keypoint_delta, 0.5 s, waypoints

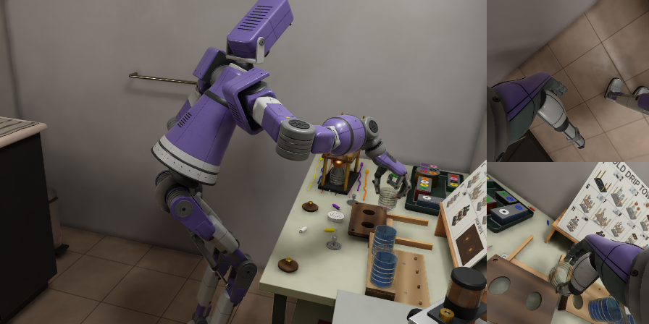R 493 587 1285, 0 100 -1, 95 -1 -32, 49, tips 15 14 124, 24 77 125, 7 78 125, -10 43 56. L -199 1027 1923, -25 59 -76, -7 -80 -60, 96, tips 15 12 123, 21 -106 124, 4 -106 125, -13 -107 122. Base. Camera 1512, 2 37 93, 100 -5 0

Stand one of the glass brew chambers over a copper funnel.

R540463696515499497488499509t501522496i499489498m500488497r500499501 L500500500 B500500500
